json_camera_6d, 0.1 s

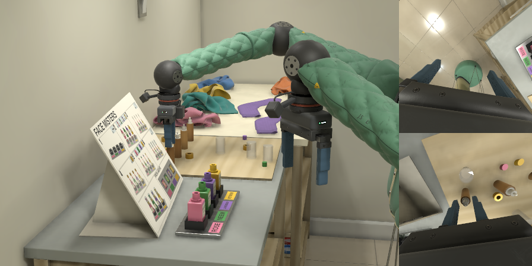R -91 27 2050, 1 97 26, 20 -26 94, 32. L 204 71 1297, 1 97 26, -41 -23 88, 110. Camera 642, -1 -97 -26
{"right": {"position": [-0.091, 0.027, 2.050], "rotation": [-0.979, -0.041, 0.200, 0.203, -0.259, 0.944], "gripper": 0.032}, "left": {"position": [0.204, 0.071, 1.297], "rotation": [-0.912, 0.118, -0.394, -0.411, -0.230, 0.882], "gripper": 0.110}}

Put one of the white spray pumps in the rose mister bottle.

{"right": {"position": [-0.091, 0.027, 2.050], "rotation": [-0.979, -0.040, 0.201, 0.204, -0.258, 0.944], "gripper": 0.000}, "left": {"position": [0.204, 0.071, 1.297], "rotation": [-0.912, 0.118, -0.393, -0.410, -0.230, 0.882], "gripper": 0.110}}
